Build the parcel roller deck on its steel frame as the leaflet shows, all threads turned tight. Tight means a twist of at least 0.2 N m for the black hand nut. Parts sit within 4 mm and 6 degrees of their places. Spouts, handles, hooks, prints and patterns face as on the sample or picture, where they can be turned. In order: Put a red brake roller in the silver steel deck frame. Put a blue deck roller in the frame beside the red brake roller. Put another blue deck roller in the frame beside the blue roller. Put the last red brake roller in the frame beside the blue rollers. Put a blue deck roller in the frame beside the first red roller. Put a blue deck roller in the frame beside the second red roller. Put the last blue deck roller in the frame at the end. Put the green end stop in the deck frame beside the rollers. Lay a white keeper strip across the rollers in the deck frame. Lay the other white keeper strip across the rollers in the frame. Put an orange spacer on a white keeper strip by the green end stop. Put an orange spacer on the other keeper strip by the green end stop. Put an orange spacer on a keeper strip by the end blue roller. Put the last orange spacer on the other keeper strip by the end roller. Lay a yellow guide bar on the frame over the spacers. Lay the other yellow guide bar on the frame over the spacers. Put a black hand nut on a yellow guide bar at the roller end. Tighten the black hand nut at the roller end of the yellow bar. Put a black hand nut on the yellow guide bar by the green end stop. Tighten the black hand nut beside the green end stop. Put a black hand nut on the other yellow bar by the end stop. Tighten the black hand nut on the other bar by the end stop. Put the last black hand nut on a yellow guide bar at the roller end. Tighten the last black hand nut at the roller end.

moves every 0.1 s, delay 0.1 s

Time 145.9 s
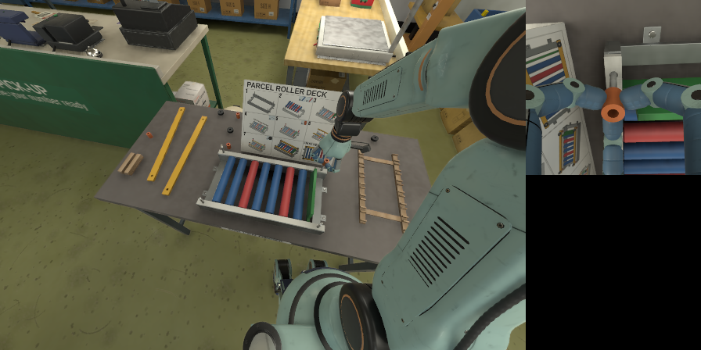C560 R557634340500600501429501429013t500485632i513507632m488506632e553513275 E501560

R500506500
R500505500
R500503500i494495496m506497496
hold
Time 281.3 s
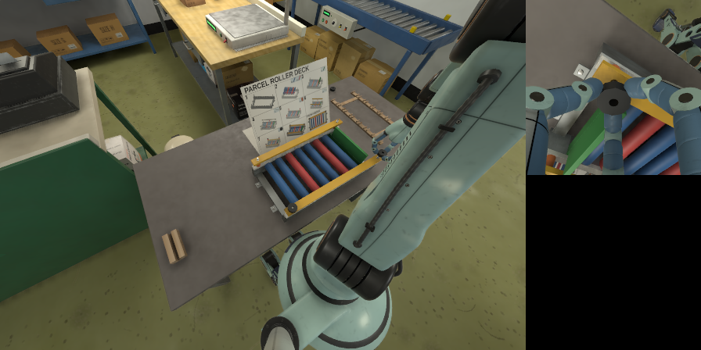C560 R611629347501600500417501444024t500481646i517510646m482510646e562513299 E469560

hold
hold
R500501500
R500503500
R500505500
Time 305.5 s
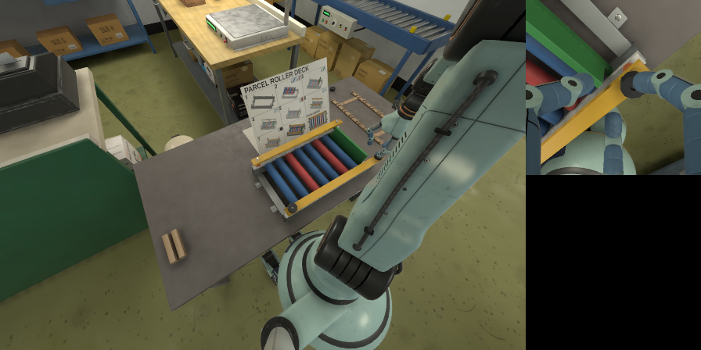C560 R599622355500600500576500435042t500471646i526514646m475514647e556512298 E469560

R459498529500488500500
R458501529500488500500
R459502528500488501500
R459502528500487501500
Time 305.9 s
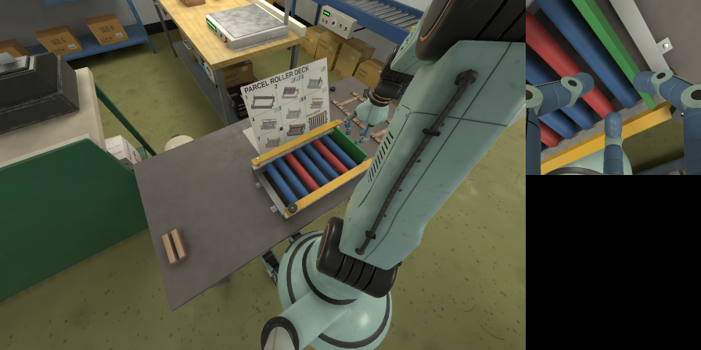C560 R580622368501600500587499450042t500471646i526514646m475514647e551513302 E469560

R460503527500488501500
R464503525501489501500
R473502519501492501500
R482501512500495500500
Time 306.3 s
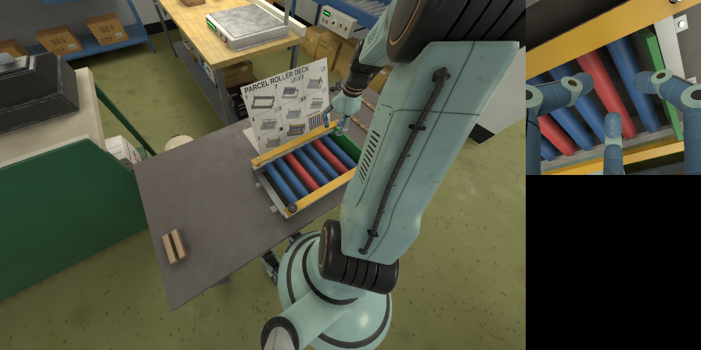C560 R567623377500600500593500463042t500471646i526514646m475514647e547515307 E469560

R491500506500497500500
R497500502
hold
hold
hold
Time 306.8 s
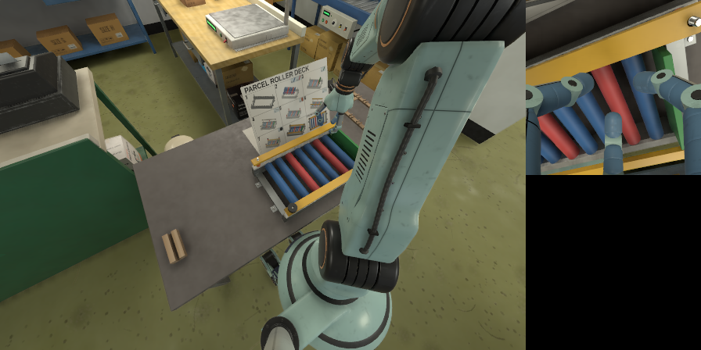C560 R565623379500600500594500465042t500471646i526514646m475514647e546516308 E469560

B500499500
B500496500
B500493500
B500490500
B500487500
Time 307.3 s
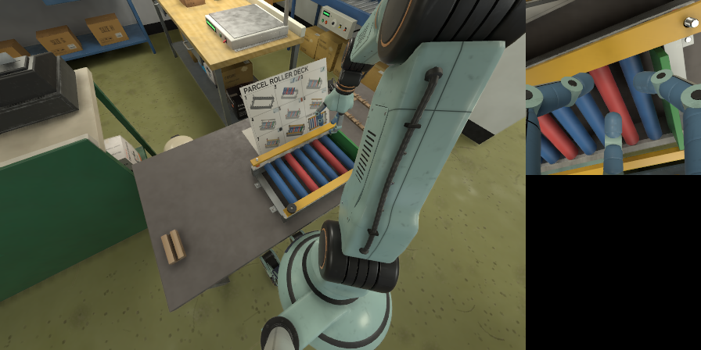C560 R565623379500600500594500465042t500471646i526514646m475514647e546516308 E469560

B500485500
B500483499
B500480499
B499477500
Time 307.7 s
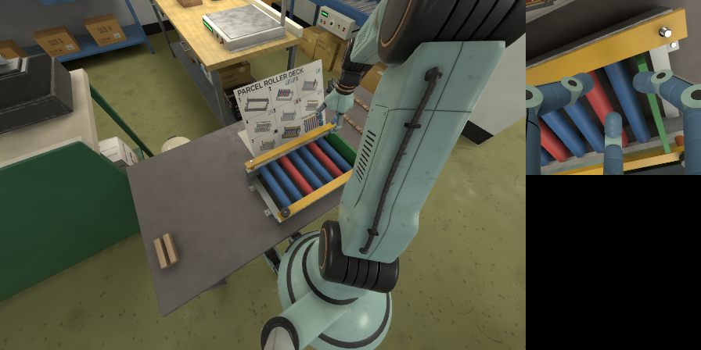C560 R565623379500600500594500465042t500471646i526514646m475514647e546516308 E469560

B499475500
B500473499
B500471499
B500469500
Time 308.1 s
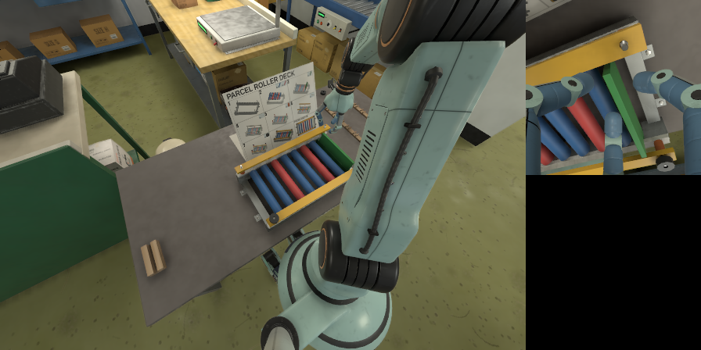C560 R565623379500600500594500465042t500471646i526514646m475514647e547516309 E469560

B500467500
B499466499
B499465499
B500464499
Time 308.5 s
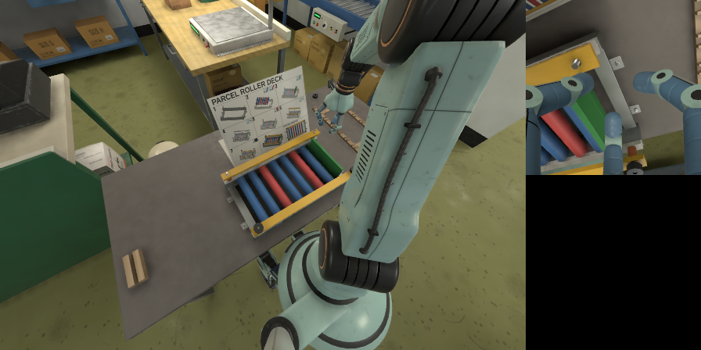C560 R565623379500600500594500465042t500471646i526514646m475514647e546516308 E469560

B500463500
B500462500
B499462499
B499461499
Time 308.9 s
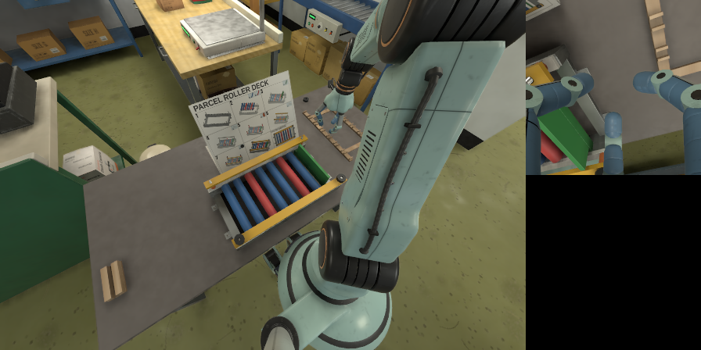C560 R565623379500600500594500465042t500471646i526514646m475514647e548516308 E469560

B500461499
B500461499
B499461499
B499462500
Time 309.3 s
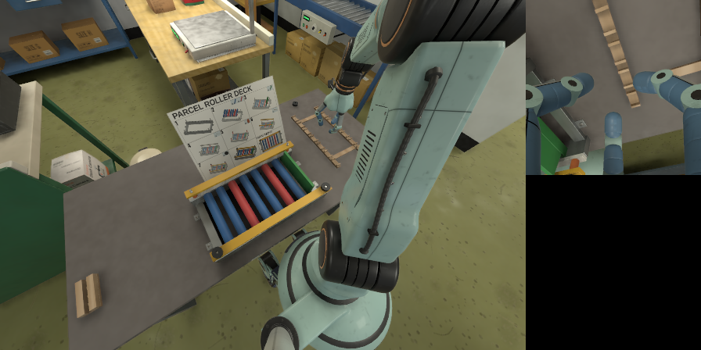C560 R565623379500600500594500465042t500471646i526514646m475514647e548516308 E469560

B500462500
B500463499
B500465499
B499466499
